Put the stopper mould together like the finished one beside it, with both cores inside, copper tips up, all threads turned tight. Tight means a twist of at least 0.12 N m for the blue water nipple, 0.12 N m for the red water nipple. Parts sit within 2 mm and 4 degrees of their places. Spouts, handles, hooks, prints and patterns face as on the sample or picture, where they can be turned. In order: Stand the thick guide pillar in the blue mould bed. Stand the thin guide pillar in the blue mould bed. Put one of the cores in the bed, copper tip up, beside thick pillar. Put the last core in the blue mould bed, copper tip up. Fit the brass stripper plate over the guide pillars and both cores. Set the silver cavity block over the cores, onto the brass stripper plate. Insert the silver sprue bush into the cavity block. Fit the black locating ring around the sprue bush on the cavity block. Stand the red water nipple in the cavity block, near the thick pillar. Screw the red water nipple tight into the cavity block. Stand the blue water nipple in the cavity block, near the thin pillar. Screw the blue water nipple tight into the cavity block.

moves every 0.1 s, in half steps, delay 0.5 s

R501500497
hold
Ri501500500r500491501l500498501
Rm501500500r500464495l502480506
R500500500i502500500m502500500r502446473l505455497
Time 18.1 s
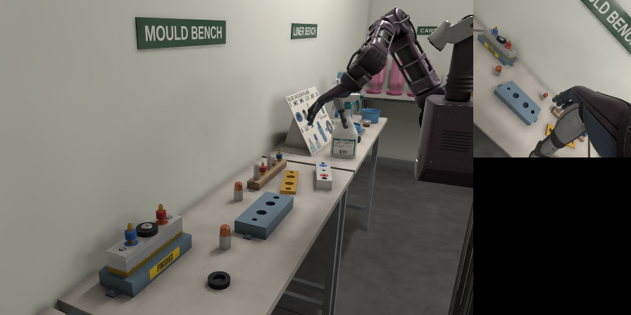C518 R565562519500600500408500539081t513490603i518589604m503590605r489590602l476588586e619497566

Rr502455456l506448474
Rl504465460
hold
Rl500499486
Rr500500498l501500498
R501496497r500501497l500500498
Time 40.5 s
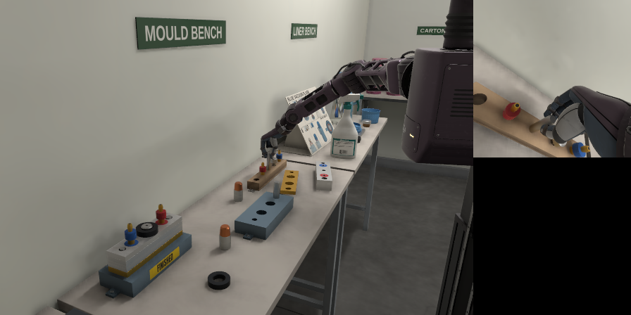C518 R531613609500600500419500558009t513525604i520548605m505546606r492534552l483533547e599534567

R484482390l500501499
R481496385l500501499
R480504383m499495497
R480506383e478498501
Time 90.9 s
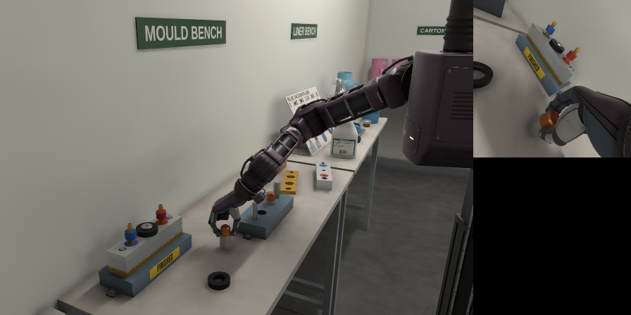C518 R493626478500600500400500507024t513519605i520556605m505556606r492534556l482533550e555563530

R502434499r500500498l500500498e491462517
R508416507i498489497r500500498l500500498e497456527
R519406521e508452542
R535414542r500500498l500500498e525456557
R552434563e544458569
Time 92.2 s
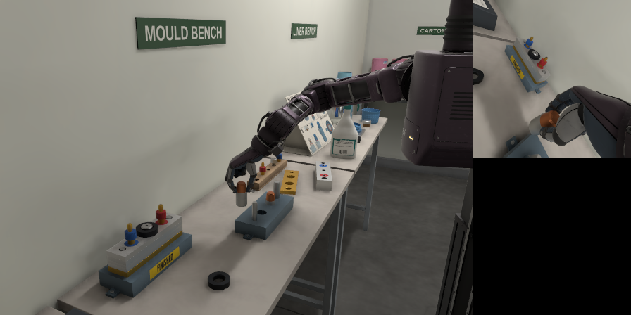C518 R507599496499600500400499506022t512522604i520556605m505556606r492534549l482534544e570546553

R506562503e502518496
R501546497
R500526496
R501510497500500500500
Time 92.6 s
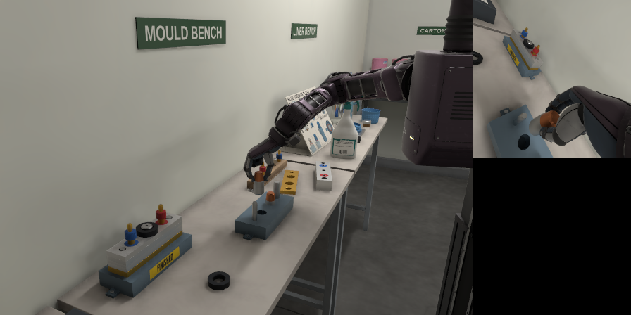C518 R517600509499600500400499505022t512522604i520556605m505556606r492535548l482534544e583544560

hold
hold
hold
hold
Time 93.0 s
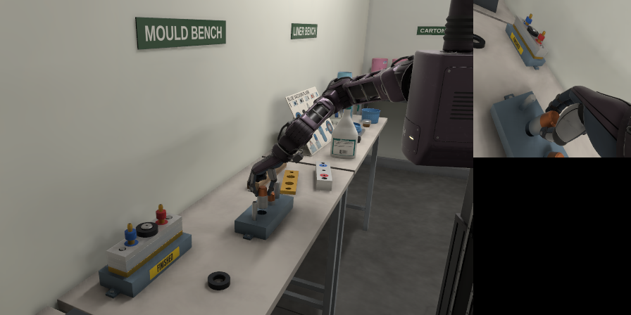C518 R519613512500600500400500505022t512522604i520556605m505556606r491535547l482535543e585548560

R501504497501500502500
R501512497504500502500
R501516497504500502500
R501516497
R502518499
R503524498
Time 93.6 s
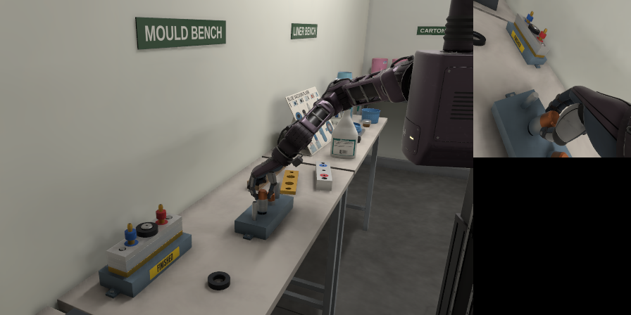C518 R519614512500600500400500505022t512522604i520556605m505556606r491535547l482535543e584548560

R502530499
R503534501t503521493m500489495r500501500
R504536502
R504536502
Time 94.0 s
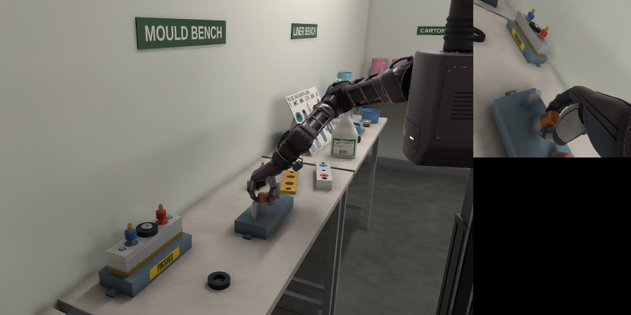C518 R519617512498600502400498505022t512522604i520556605m505556606r491535547l482535543e584550559

R504534502
R504532502
hold
R504522502
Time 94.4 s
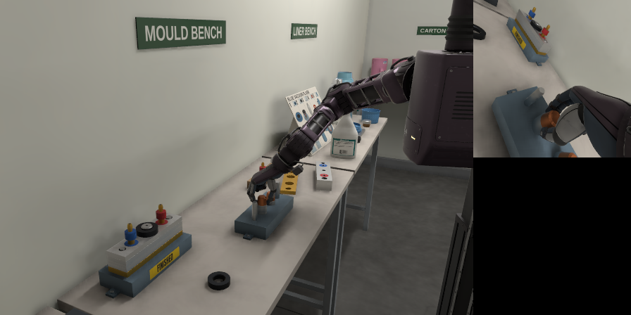C518 R519621512498600502400497505022t512522604i520556605m505556605r491536547l482535543e584552558

hold
hold
hold
R503516501t501511498i499495499m500494499
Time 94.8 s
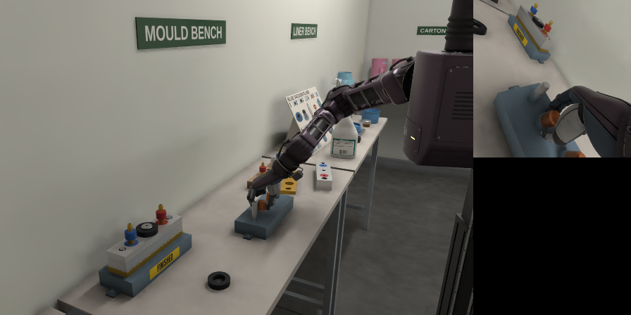C518 R519624512497600502400497505022t512522604i520556605m506556605r491536547l482535543e584554558

R503508501t499500500i500499500m500499500
R502502499t500498500i500502500m500502500
R502498499t500496500i500504500m500504500
R502492496t500490500i500510500m500511500r500500501l500500501
R502488496t501477499i500524499m500523499r500500503l501497503
R502478499t501482500i500520500m500519500r500499503l500499503
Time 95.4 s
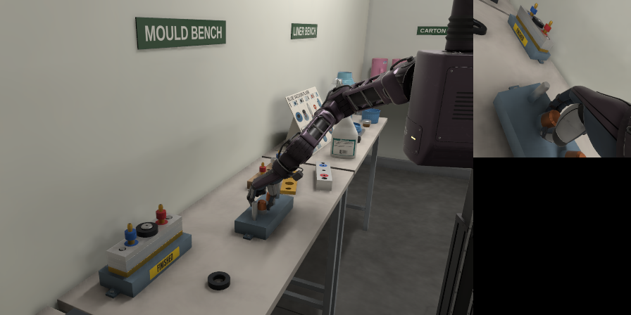C518 R519624512497600502400497505022t512521604i520556605m506556605r491536547l482535543e584554558

R502468503i500512500r500498506l501498505
R507454517t500497500
R515444535500502500500r500500503l501499503
R527452563500504500500r500500502
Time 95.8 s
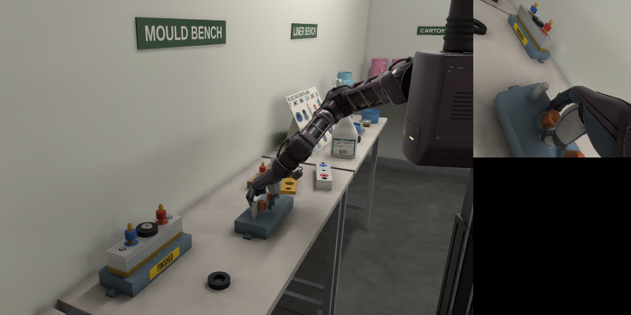C518 R519623512498600502400498505036t512515604i520563605m506563605r491536548l481535543e584553558

R536468583500504500500l500500501
R539490597499504498500l500500501
R540506599499506498500
R541514601499506498500r500499501
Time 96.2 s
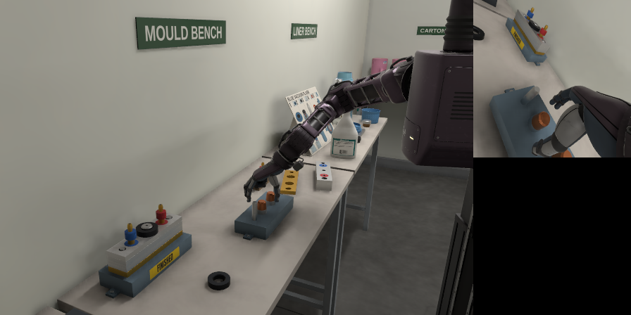C518 R520616514498600502400498505068t513499604i520580606m506580605r491534553l482533548e586550560

R540516599500506500500
R540518599500506500500
R540518599500506500500
R540518599
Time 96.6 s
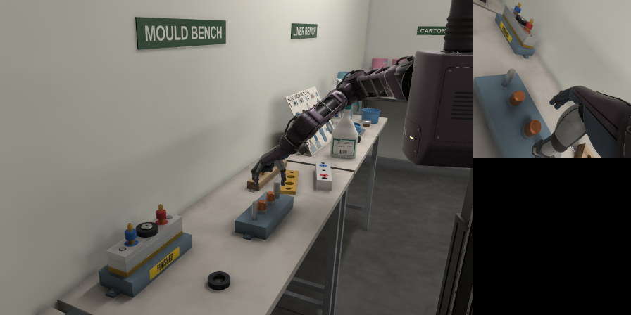C518 R527611531499600502400499508068t513499604i520580606m506580605r491534555l482533550e599541565

R539516602500504500500
R538516600499506498500
R538518596499506498500
R533518582500506500500
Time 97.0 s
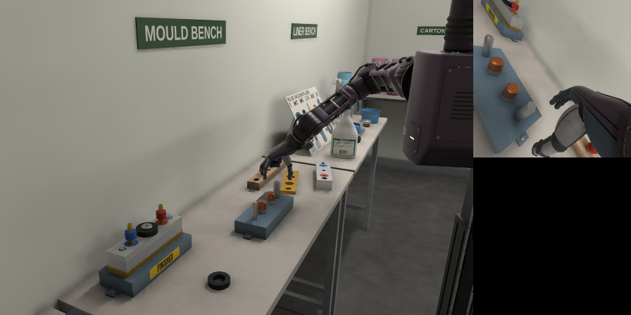C518 R536615553499600501401499512068t513499604i520579606m506580605r492533556l482533550e613534568

R528518569
R525518560500502500500
R521522553502502499500
R518528547502502499500
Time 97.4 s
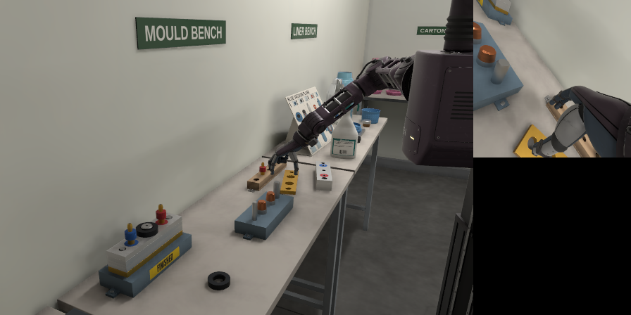C518 R542618571500600500401500515068t513499604i520579606m506580605r492533556l482533550e617532568

R514530538500502500500
R510530526500502500500
R505524513
R501514502
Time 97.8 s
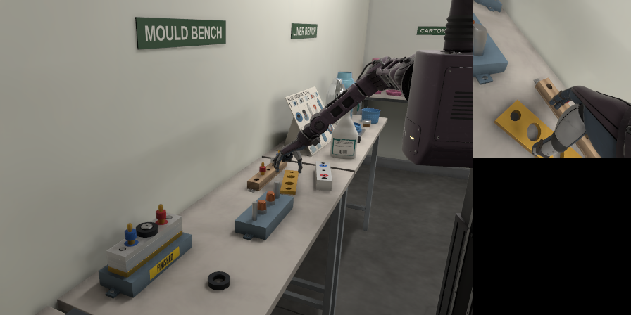C518 R548622585500600500402500518068t513499604i520579606m506580605r492533556l482533550e618532568

hold
hold
hold
hold
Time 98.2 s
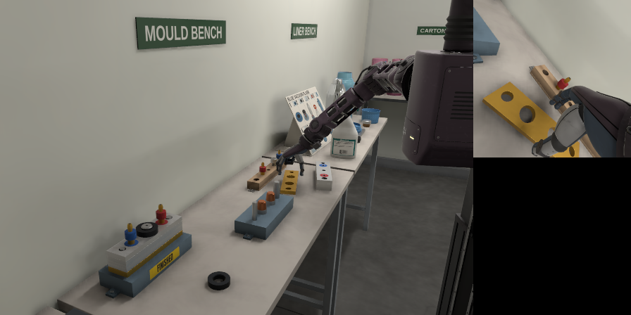C518 R551628593500600500402500519068t513499604i520579606m506580605r492533556l482533550e615536567

hold
hold
R495498496
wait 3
R498510497t500503501i500501500m500499500
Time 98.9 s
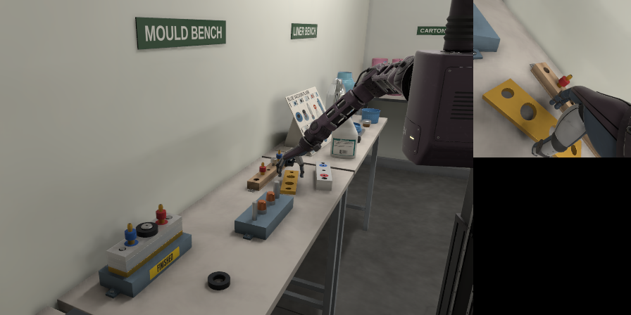C518 R551629593500600500402500519068t513499604i520579606m506580605r492533556l482533550e615538567

R496522498t500501500i500499500
R496530498t500501500
R497528499
R499518498
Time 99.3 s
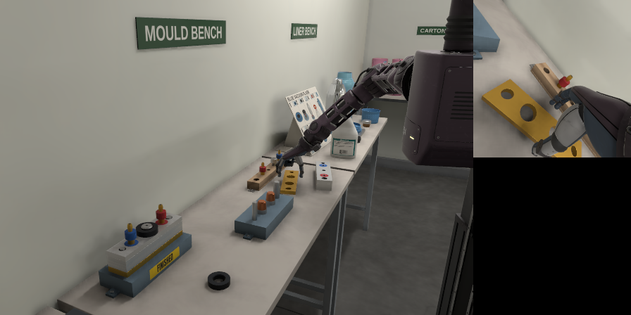C518 R551629593500600500402500519068t513499604i520579606m506580605r492533556l482533550e614538567

hold
hold
Rt500505500i500496500m500495500
hold
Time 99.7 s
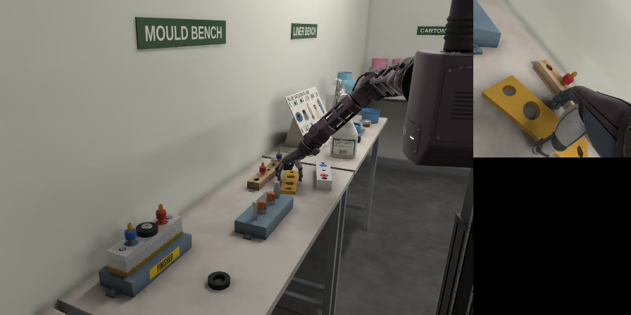C518 R550634593500600500402500519066t513500604i520579606m506579605r492533556l482533550e613541567

Rt500505500m500495500
Rt500505500i500496500m500495500
Rt500505500i500496500m500495500
Rt499500500m500495500
Rt500499500i500496500m500495500
